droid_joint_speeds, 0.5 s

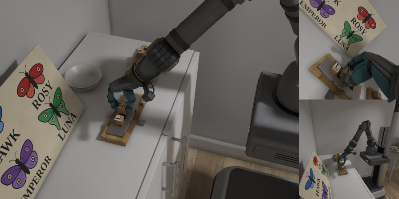R joints -9 25 23 106 -62 29 78, 513 206 63, 0 1 -100, 100 0 0, 15, tips 13 25 104, 18 52 105, 3 53 105. Torso joints 478. Base. Camera 229 804 728, 23 -68 -70, -95 -32 -1

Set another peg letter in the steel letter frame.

[-0.02, 0.02, -0.03, 0.01, -0.04, -0.02, 0.05, 1.00, 0.000, 0.000, 0.000, 0.000, 0.000, 0.000, 0.000, 0.000, 0.000, 0.000, 0.000, 0.000, 0.000]
